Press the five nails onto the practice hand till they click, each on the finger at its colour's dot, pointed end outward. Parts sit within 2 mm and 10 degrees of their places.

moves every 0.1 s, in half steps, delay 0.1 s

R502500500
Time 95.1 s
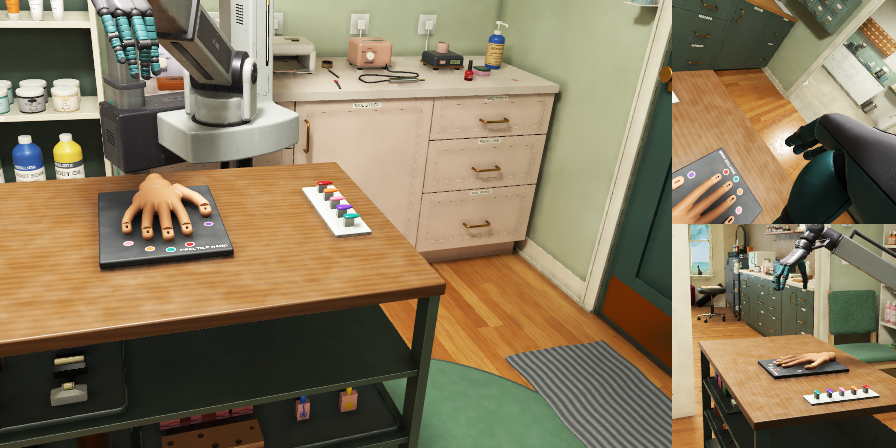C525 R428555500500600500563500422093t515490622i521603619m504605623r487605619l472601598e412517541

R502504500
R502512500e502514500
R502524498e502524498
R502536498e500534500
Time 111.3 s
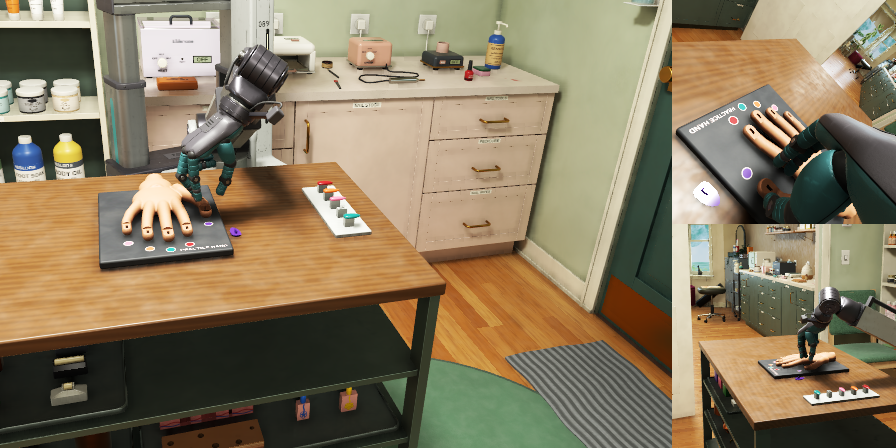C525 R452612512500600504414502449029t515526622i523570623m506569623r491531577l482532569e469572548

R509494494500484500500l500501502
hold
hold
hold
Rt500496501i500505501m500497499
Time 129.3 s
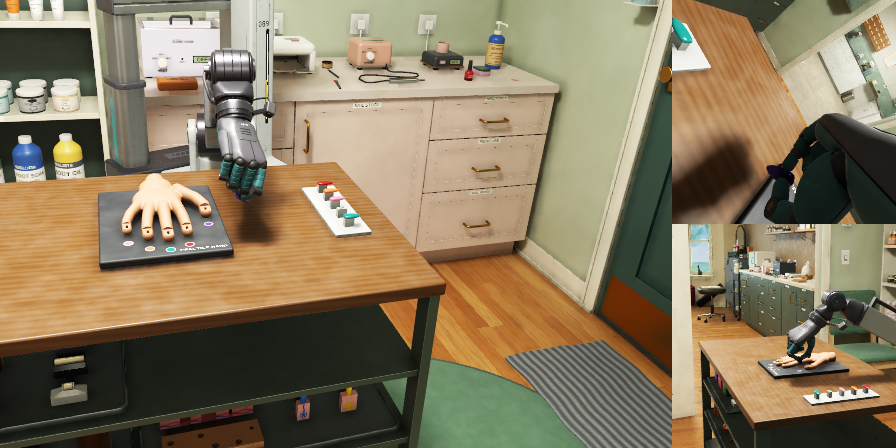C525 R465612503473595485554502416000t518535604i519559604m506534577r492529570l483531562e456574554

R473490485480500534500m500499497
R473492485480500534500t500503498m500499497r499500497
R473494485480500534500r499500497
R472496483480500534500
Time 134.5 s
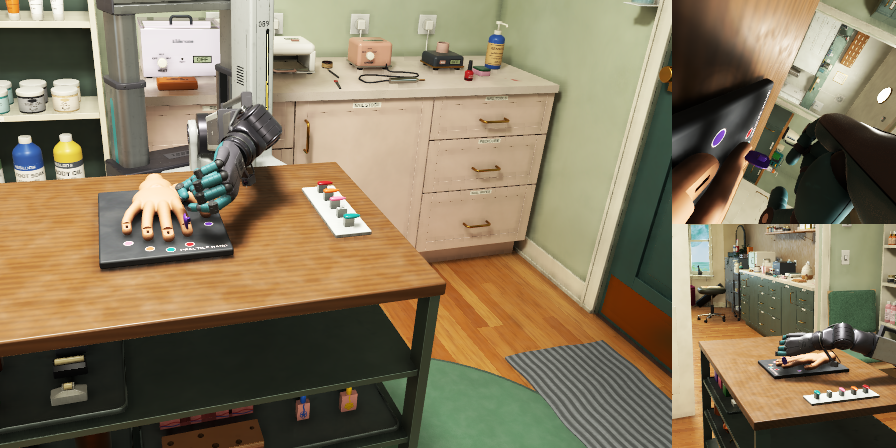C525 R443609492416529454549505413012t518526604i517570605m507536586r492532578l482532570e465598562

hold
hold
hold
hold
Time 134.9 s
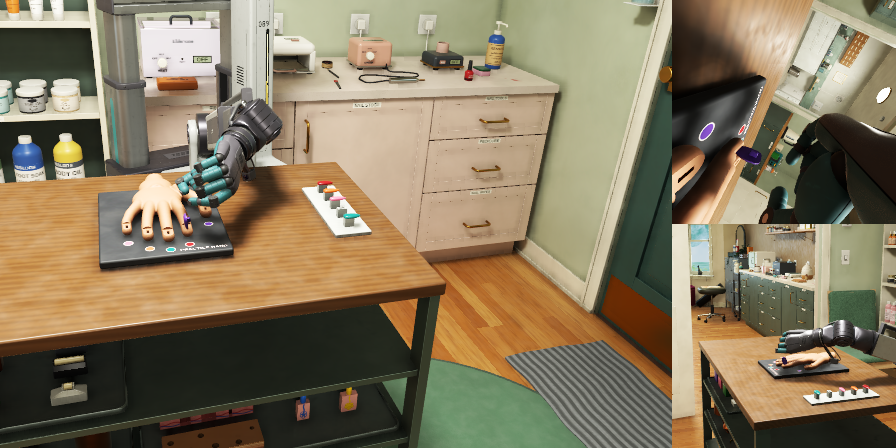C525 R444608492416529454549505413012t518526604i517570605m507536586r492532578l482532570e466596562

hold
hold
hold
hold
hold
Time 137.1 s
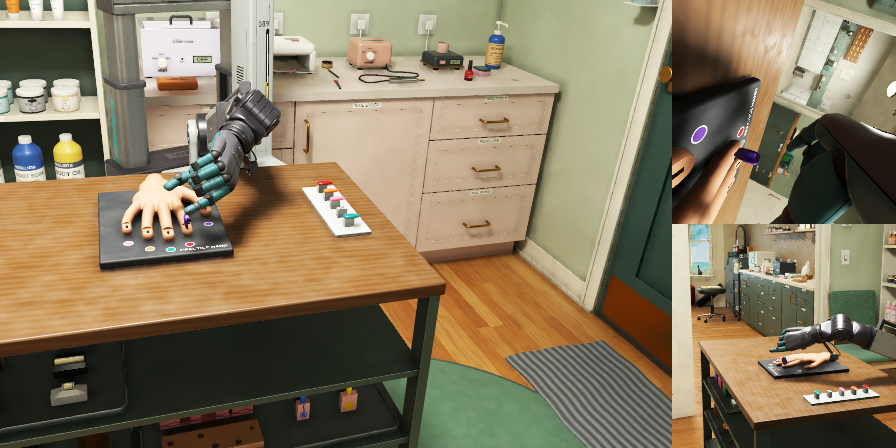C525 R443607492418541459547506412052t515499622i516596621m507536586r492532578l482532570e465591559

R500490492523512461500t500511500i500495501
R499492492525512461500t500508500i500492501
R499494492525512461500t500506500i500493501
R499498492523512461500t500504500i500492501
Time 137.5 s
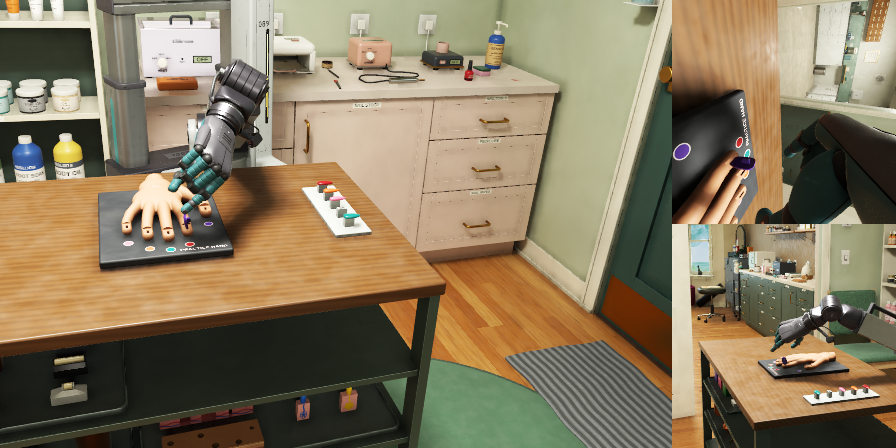C525 R444606492431568475541509409036t515512622i516589622m507536586r492532578l482532570e461577550

R498500490523510459500t500504500i500491501
R497502493523510459500t499504500i499490500
R497502493523512459500t499505500i499489500
R497502493523512459500t500506500i500493500
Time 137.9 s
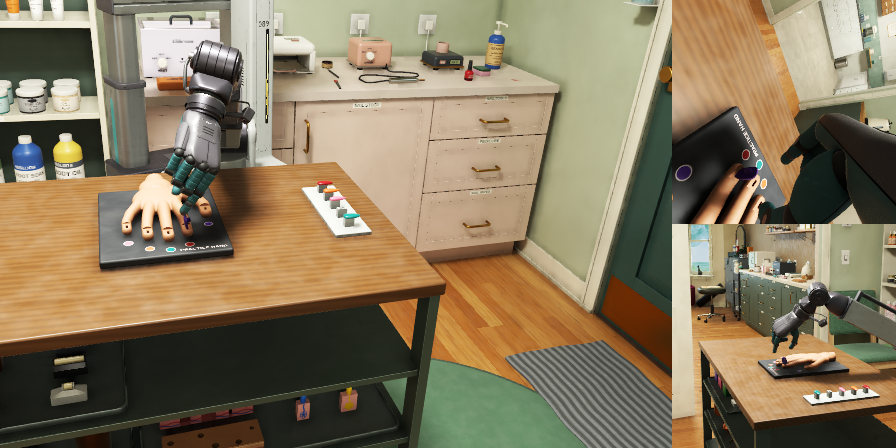C525 R444607491453588494537513408025t515517622i515577623m507536586r492532578l482532570e452568540

R497504493523512459500t500506500i500496500
R495504493521512459500t500497499i500495499
R495504493521510459500t500499500i500499500
R495506495521510459500t500502500
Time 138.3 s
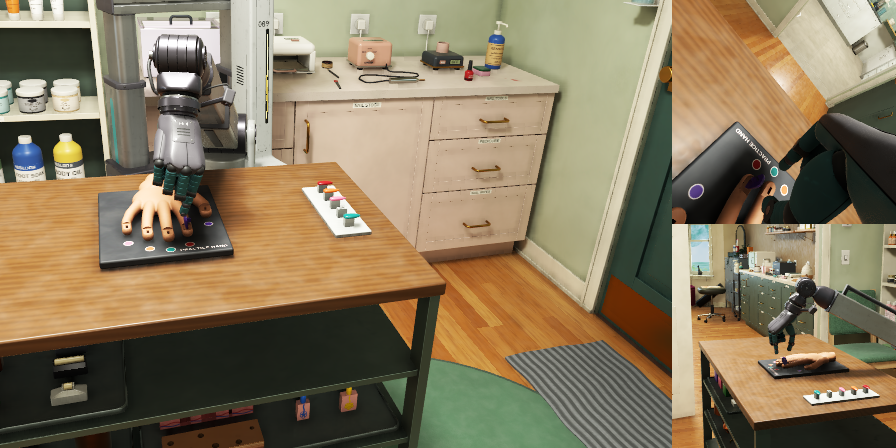C525 R444608490482598512534518408015t515522622i515569623m507536586r492532578l482532570e440565531

R495508495521512459500t501504500i501498500
R495508495521512459500t500503500i500501500
R493508495521512459500t500502500i500501500
R495508495520512457500
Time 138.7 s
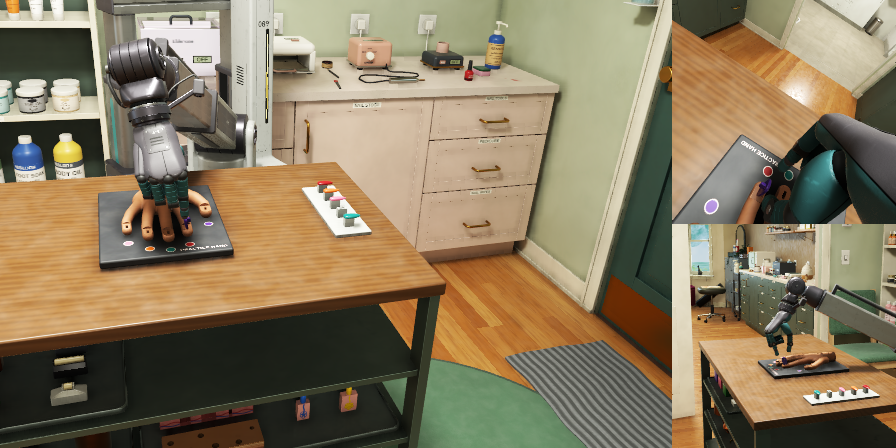C525 R444609490513595528532522408013t515524622i516568623m507536586r492532578l482532570e427566523

R495510497520510457500
R495510497519510460500
R495510497519512462500
R496508499516510466500
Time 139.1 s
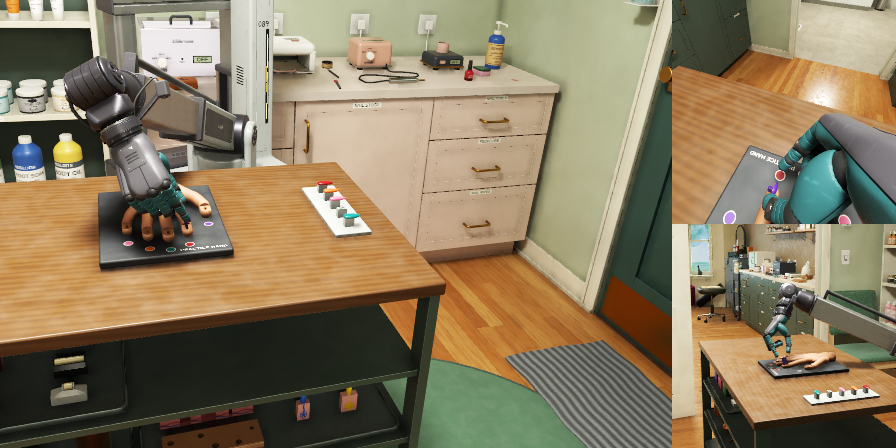C525 R444611490547579540532527409013t515525622i515570623m507536586r492532578l482532570e412576517

R496506499513508471500
R500504498508506478500
R500504498506504487500
R500502500503502493500
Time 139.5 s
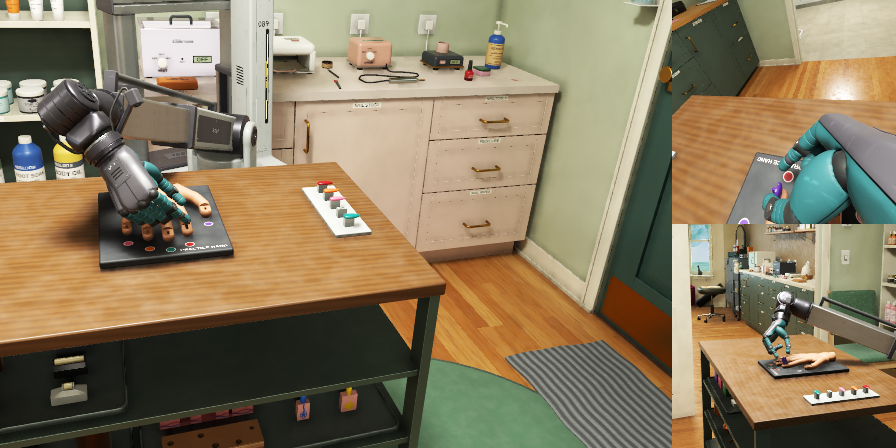C525 R444611490562566543533528410013t515525622i515570623m507536586r492532578l482532570e406581517

R502500500
hold
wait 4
R504500499
hold
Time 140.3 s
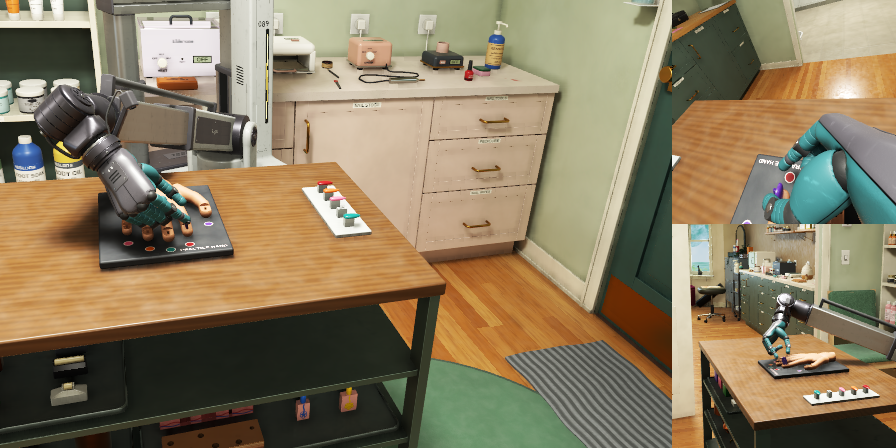C525 R444611490564563543533528410013t515525622i515570623m507536586r492532578l482532570e406582516

hold
hold
R501508504501502504500
R501516508501502506500
R501518508
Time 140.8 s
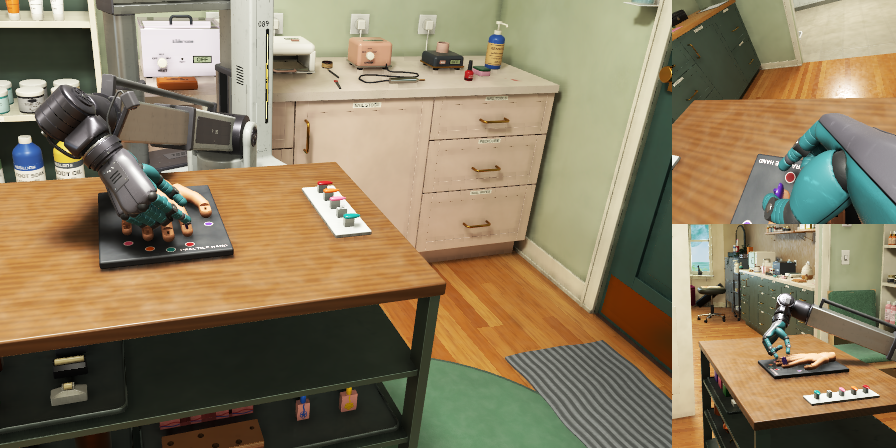C525 R444612490564564543532529410013t515525622i515570623m507536586r492532578l482532570e406582517

R501518506500500502500
R501514504
R502510502
hold
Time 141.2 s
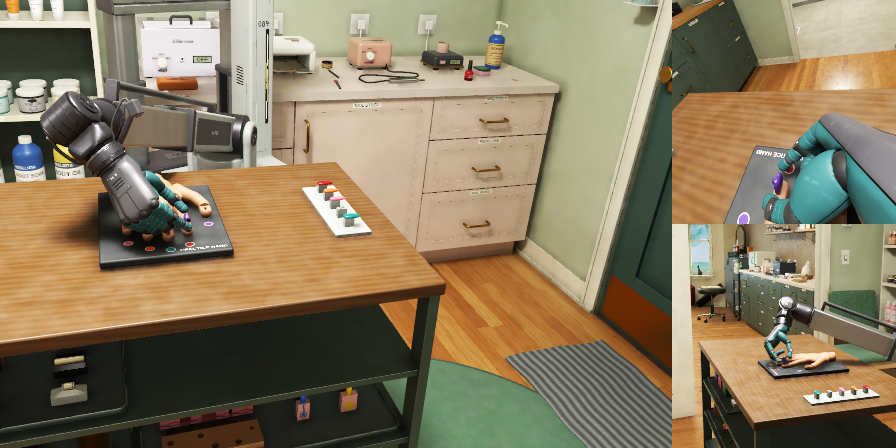C525 R444616492563565543531530410013t515525622i515570623m507536586r492532578l482532570e407585519

hold
hold
R500500502
Rt500502500i500498500
Rt500505500i500495500
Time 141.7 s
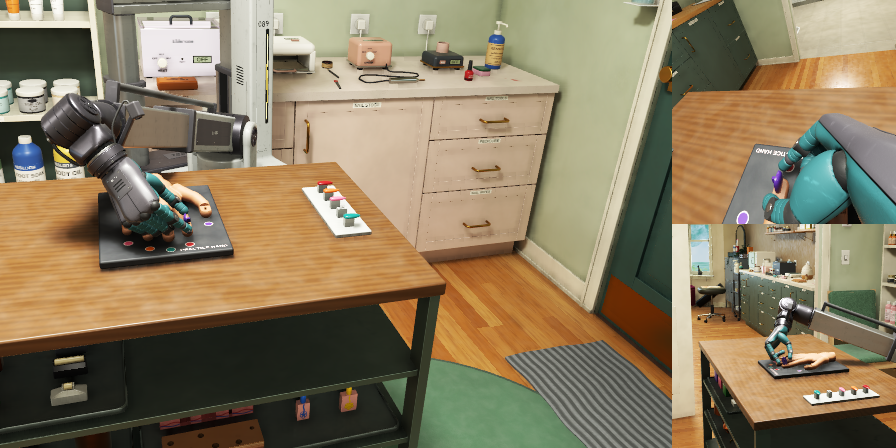C525 R444617492563565543531530410013t515525622i515570623m507536586r492532578l482532570e407586519

Rt500505500i500495499
Rt500505500i501495499
Rt500504500i500498500
Rt500504500i500501501
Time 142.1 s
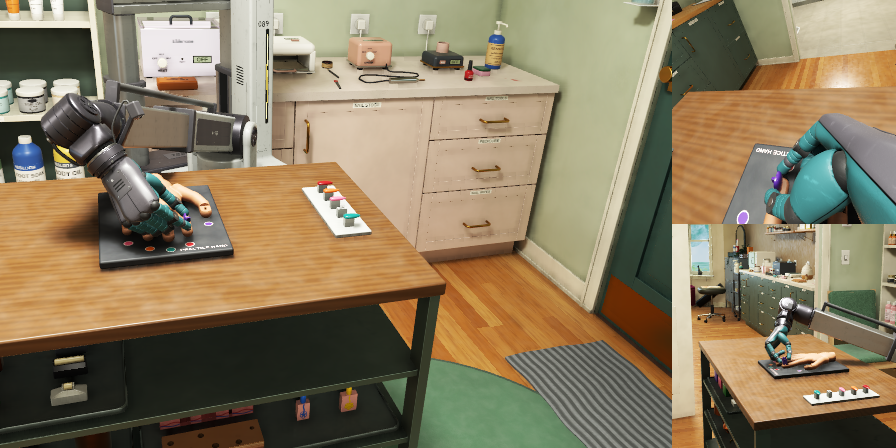C525 R444617492563565543531530410004t515531622i516563622m507536586r492532578l482532570e407586519

Rt500505500
Ri500498500
Rt500502500i501495499
Rt500502499i500498500
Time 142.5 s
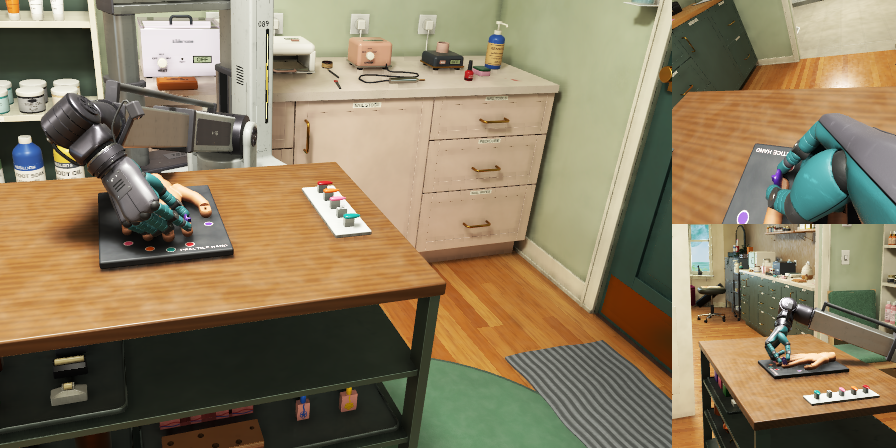C525 R444617492563565543531530410001t515534623i516564622m507536586r492532578l482532570e407586519

Rt501507497i501495499m500499498r500499497l501500499
Rt501509497i501494499m500498496r500499496l501499496
Ri501493499m500498496r500499496l502499496
R502496500t500507498m500498496r500499496l501499496
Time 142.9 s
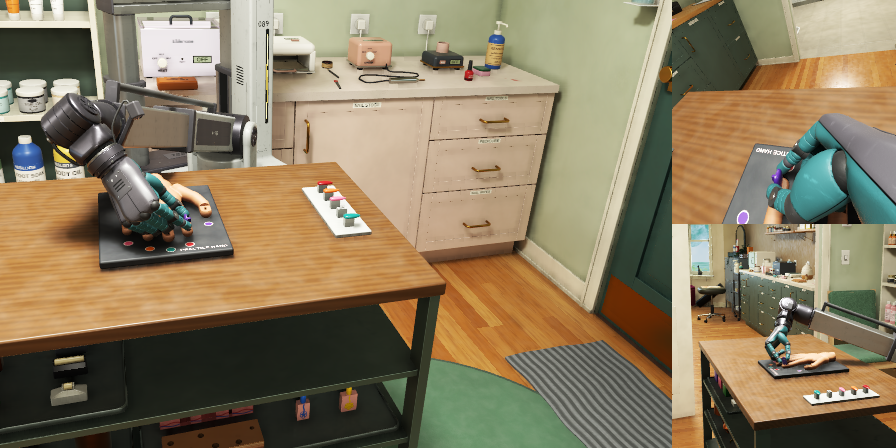C525 R444617492563565543531530410000t516536622i516564623m507535584r492531575l482532567e407586519

R502492498m500498496r500499496l501499496
R502488498m500499496r500499496l501499496
R502482498m500499496r500499496l501500497
R501472496m500499496r500499496l501500497
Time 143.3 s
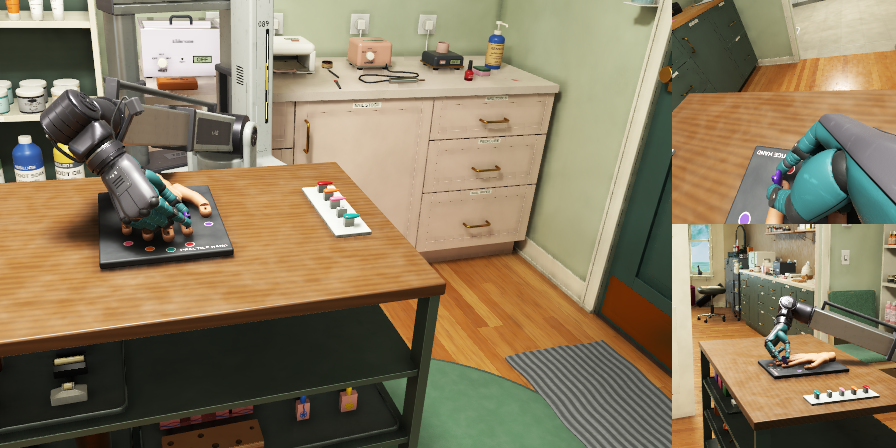C525 R444615492563565543531530410000t515535622i516564622m507533579r492530571l483530562e407584519

R503466493
R503478495m500500497r500500496
R502492500
hold
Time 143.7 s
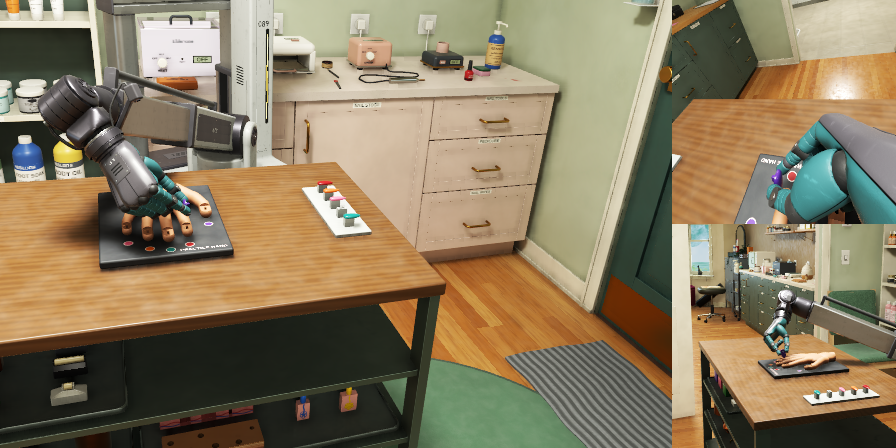C525 R444609491563565543531530410000t515535622i516563622m507532575r492529567l483530559e407579517

Rt501507497m500500498r499500497l500501500
R502500500498500500500
R502496502488496502500
R503494507476492502500
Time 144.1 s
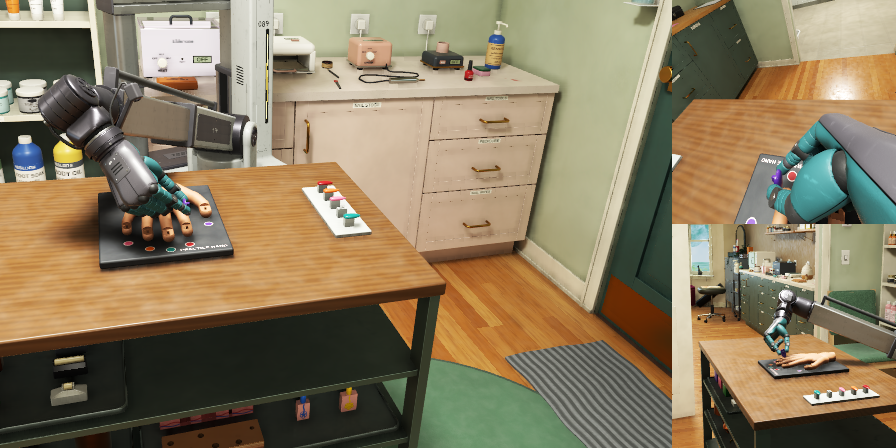C525 R444609491562566542531528409000t515535622i516563622m507532573r492529566l483531558e407579518

R505492513464486505500
R505492517454484507500
R508494521451482509500
R508496523451482511500
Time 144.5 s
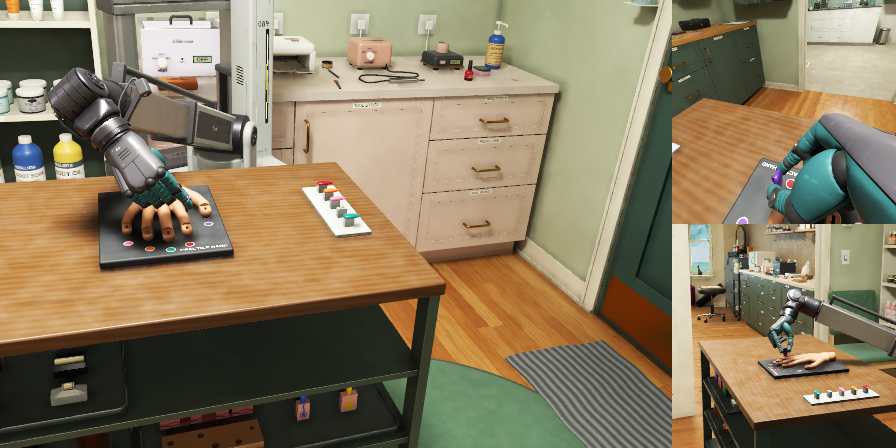C525 R445608493556578527540503408000t515535622i516563622m507532573r492529566l483531558e408579525

R506498523454482513500
R507498525456482514500
R507500525456482516500
R508500523457482518500
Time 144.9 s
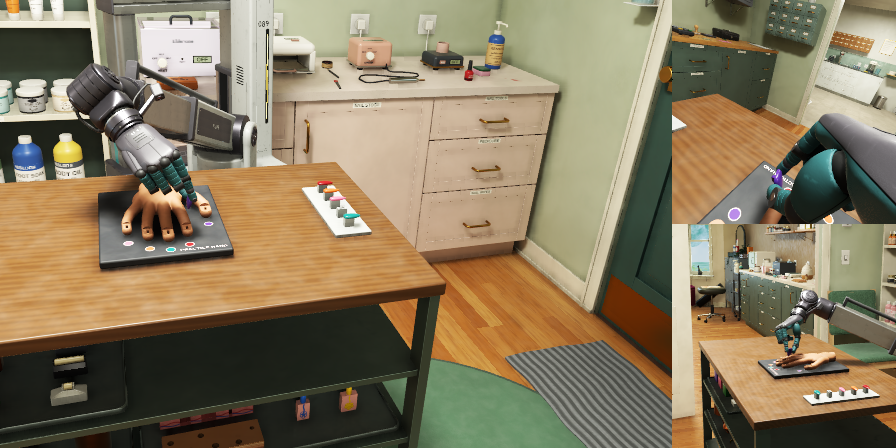C525 R446608498543590501555475420000t515535622i516563622m507532573r492529566l483531558e411580540

R508502523459480518500
R508504523461480520500
R508504523463480521500
R506504523463478521500
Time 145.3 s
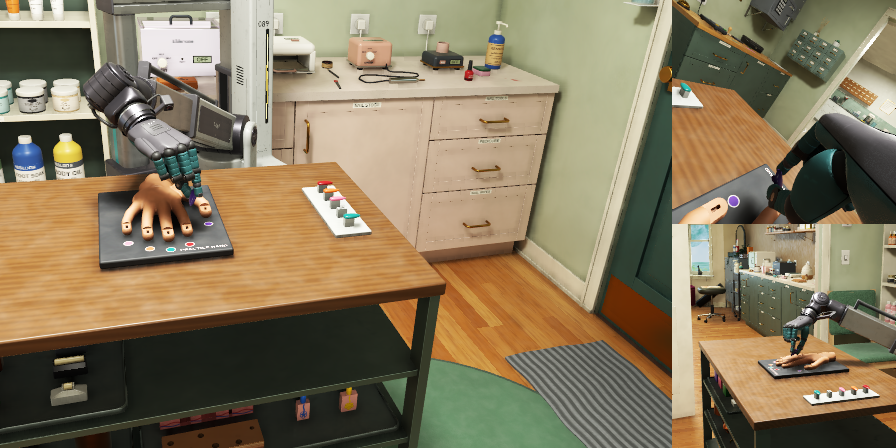C525 R446608502533593481568463437000t515535622i516563622m507532573r492529566l483531558e413582548

R506506523465476521500
R508506521468474522500t502508498
R508508521468474524500
R506508521470472524500
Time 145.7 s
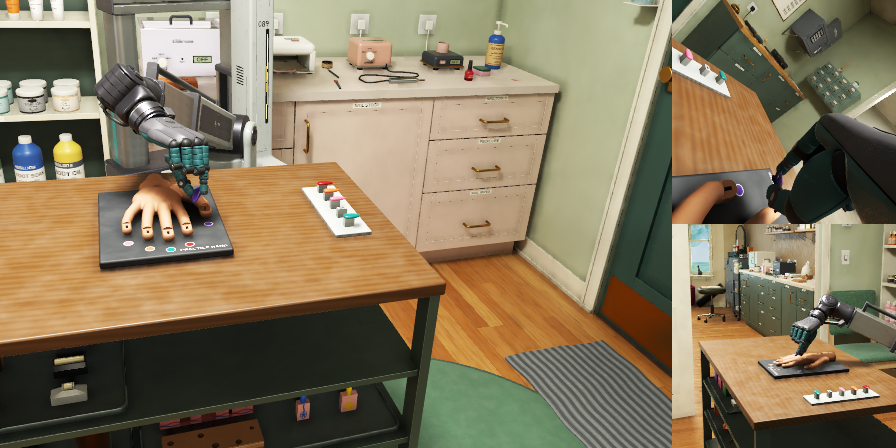C525 R447609506523590462584462461000t516535622i516563622m507532573r492529566l483531558e415584555

R506510519472470522500
R505512517472470522500
R505514517472468524500
R505514517472466524500
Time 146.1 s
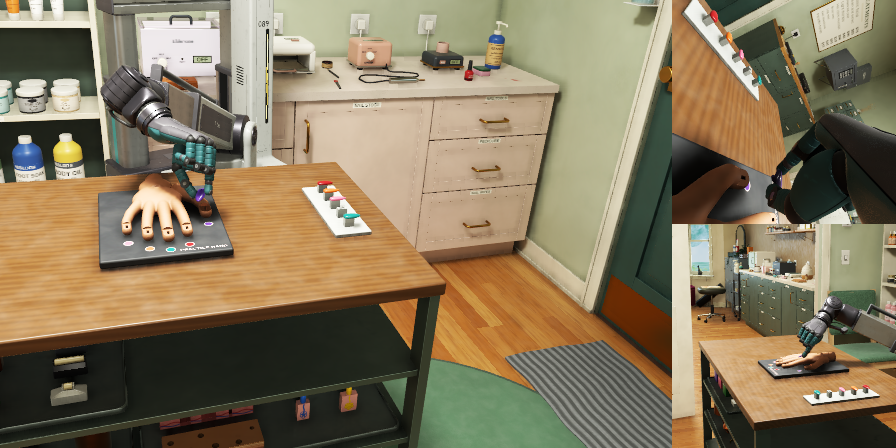C525 R448611510518583447595472489000t516535622i516563622m507532573r492529566l483531558e416586559

R503514514473464521500
R502514510473466521500
R501512506477470517500
R501510506482476514500
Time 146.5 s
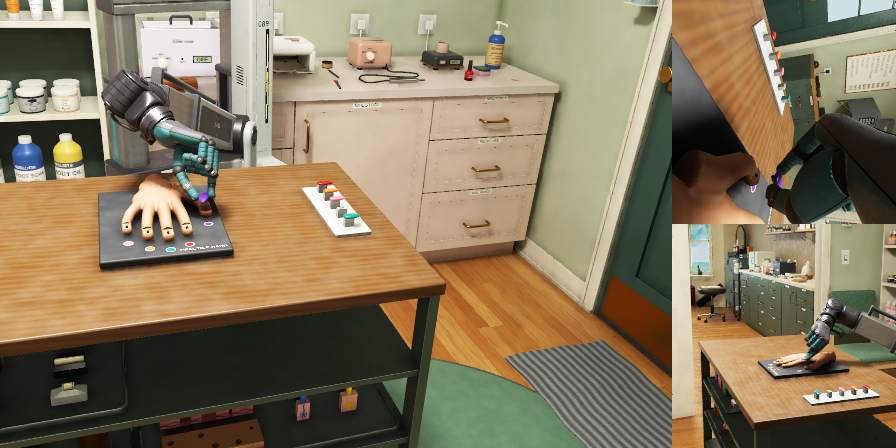C525 R449614513521573435598488518000t516535622i516563622m507532573r492529566l483531558e416587560

R500508502489482508500
R502506500493488505500
hold
R500502500
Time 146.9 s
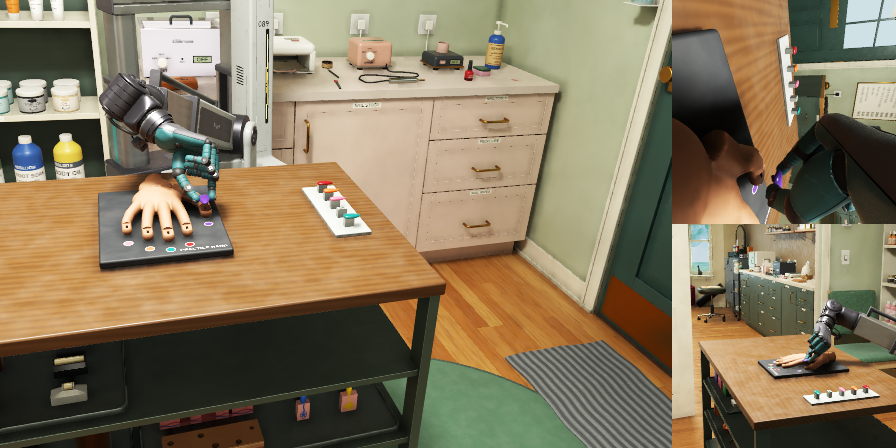C525 R449615513525569432595496530000t516535622i516563622m507532573r492529566l483531558e415588559

hold
hold
R502506500498494502500
R504512499499488504500
R502514500498490502500
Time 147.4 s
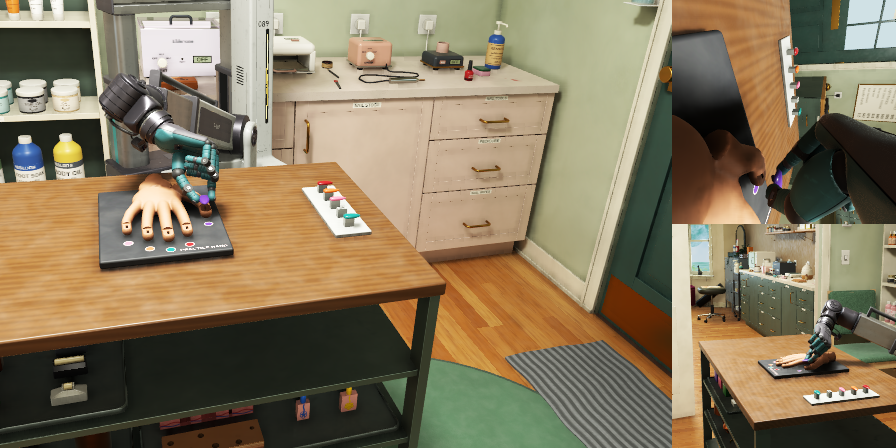C525 R449616514526569432595496532000t516535622i516563622m507532573r492529566l483531558e415589559

R502512500
R502510500
R502510500
R502508500
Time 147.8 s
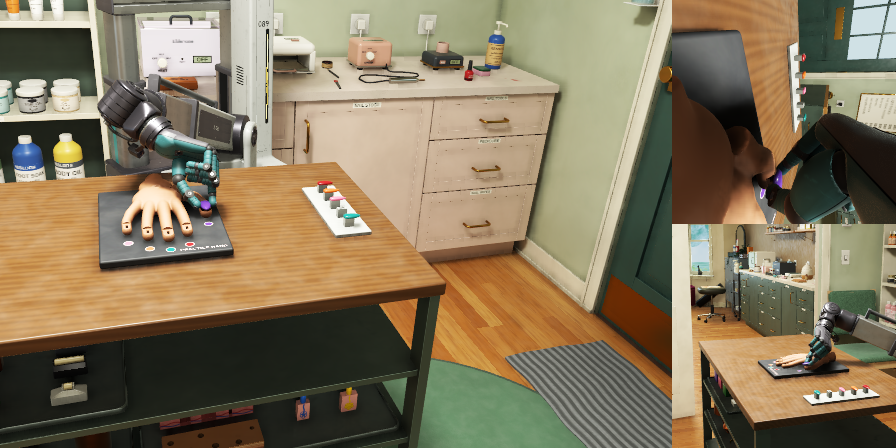C525 R449618514528568432593497536000t516535622i516563622m507532573r492529566l483531558e415591558

R502508498
hold
hold
hold
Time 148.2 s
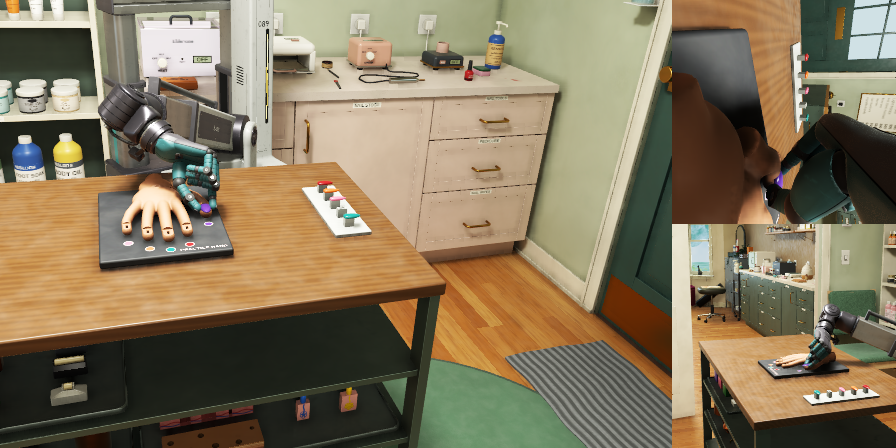C525 R449620514528568432593497536000t516535622i516563622m507532573r492529566l483531558e415592558

Rt500503499i500497500r500500499
Rt501500500i500499500r500500499l500500499
Rt500499500i500501500r499500500l500500499
Rr499500500l500500501
Rt500499500i500501500r500500501l500500501
Ri500502500r501500500
Rt500495500i499505501m500500501l501500501
Rt500494500m500501503r500500504l501500505
Ri500502500m500500507r499501507l500500508
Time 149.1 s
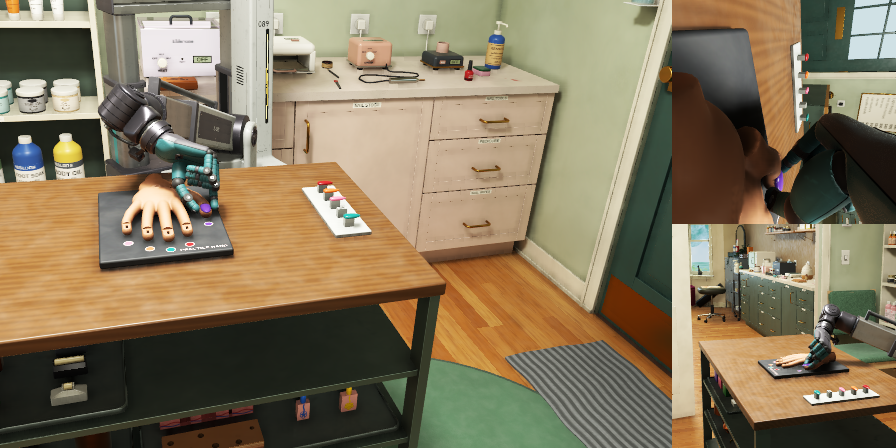C525 R449620514528568432593497536005t515531622i515568623m507532573r492529567l482531559e415592558

Rm500502509l500501506
Rm500502506r500502505l500501505
Rm499503506r500501503l500502504
R500498500m499501503r500501503l500501502
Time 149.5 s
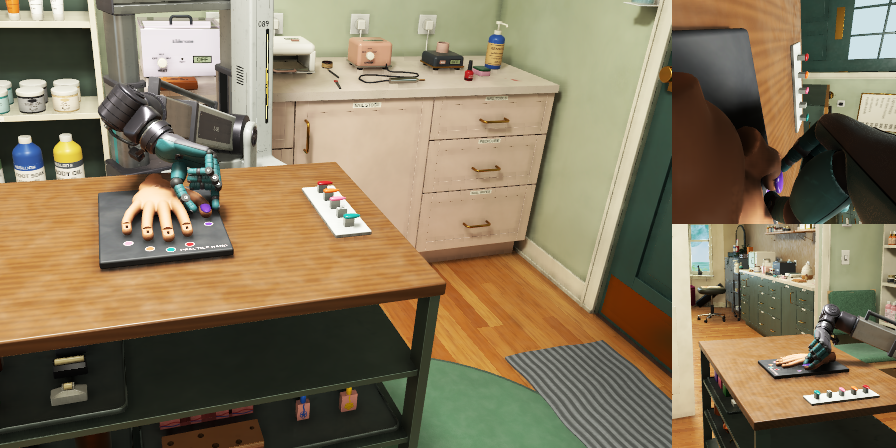C525 R449620514528568432593497536009t515527622i516568623m507535582r492531575l482532566e415592558

R500492500m500501503r500500502l500501502
R502482500m500501502
R502474500i499500500r500500501l500500503
R502470500
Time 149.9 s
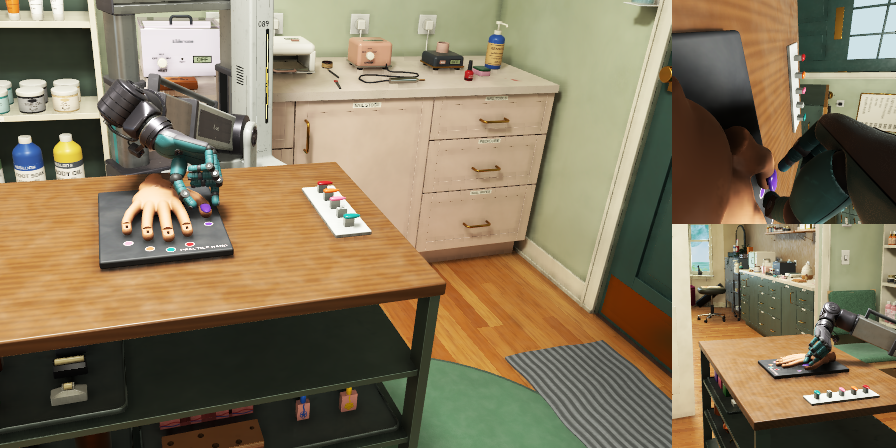C525 R449617514528568432593498536010t515527622i516568623m506536586r491531578l482533569e415590558

R502468498l500500501
R502476498l500500501
R502488498
hold
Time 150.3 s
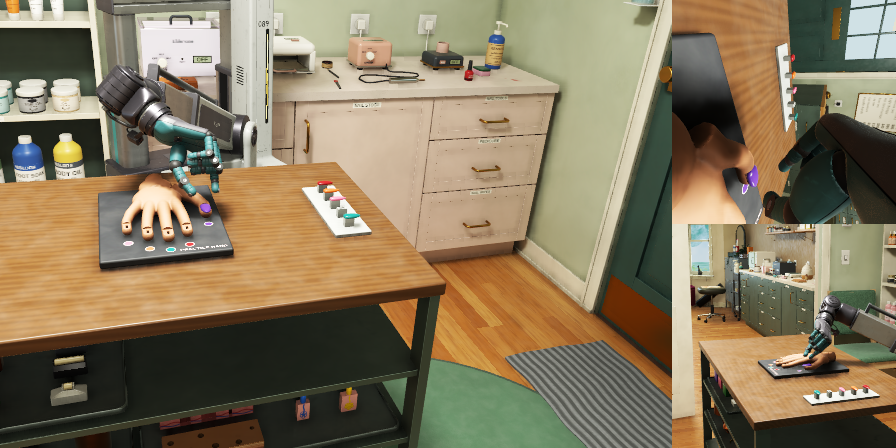C525 R449611514528568433593498536011t515527622i515569623m506536586r491531578l482532570e415585558

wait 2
Rt500499500i500502500m500500501
Rt499491501i500510500m499505507
Rt499478502i504522499m498521527
Rt500471501i507529497m498551535
Rt501473499i506524497m499559526
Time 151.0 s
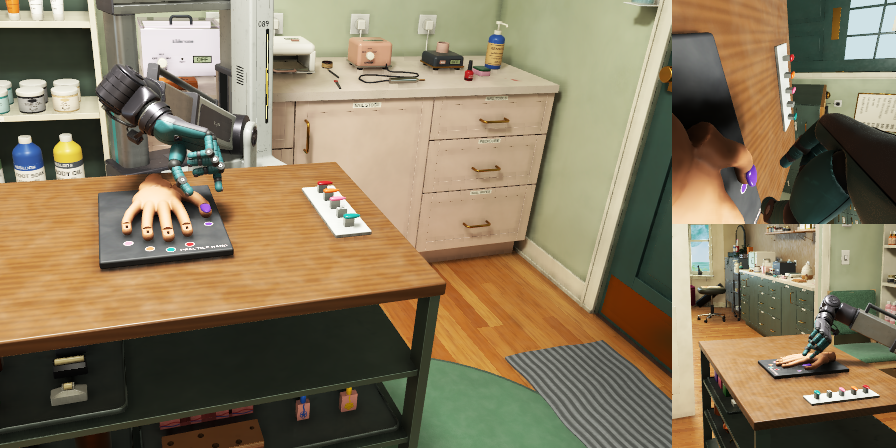C525 R449611514528568432593497536029t515518624i516579623m505543598r491531578l482532570e414585558

Rt501483498i505514497m502540510
Rt500492498m502523499
hold
Rm501505499
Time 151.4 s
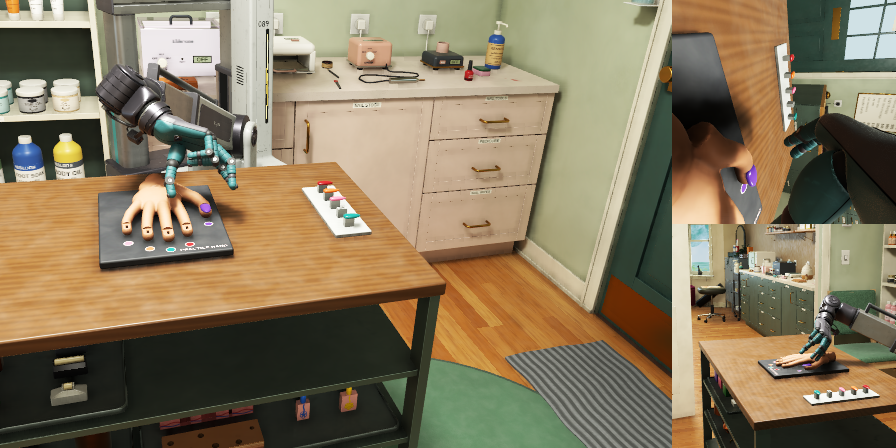C525 R449611514528568432593497536093t515491622i523603619m506600624r491531578l482532570e414585558

R502500500504506499500t500503500i501497501m501496500
R502498500508516499500t500506500i500494502m500491500
R504496497514528497500t500509500i500491503m500489500
R506494497518536497500t500510500i500490503m500489500
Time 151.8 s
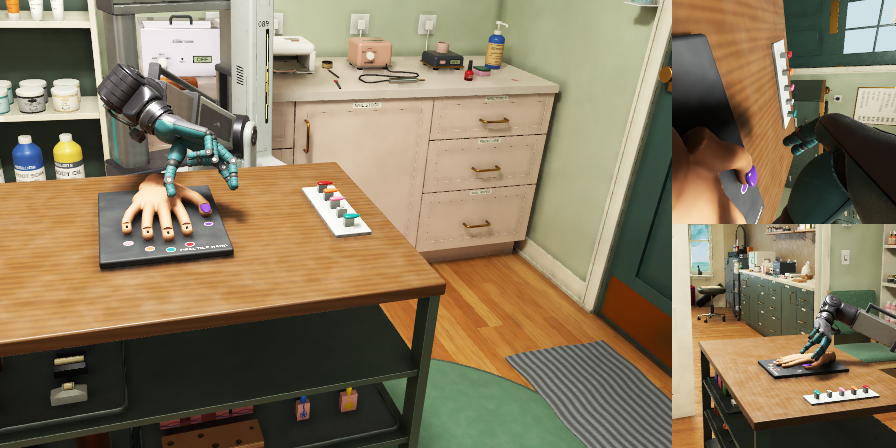C525 R449611514523571433596495528089t515495622i524599621m506598623r491531578l482532570e416584560

R507494497519542494500t500511500i500490502m500489500
R506494497519544490500t500511500i500490501m500489500
R505494495518542488500t500510500i500489500m500489500
R505494493516540489500t500508500i500489500m500489500
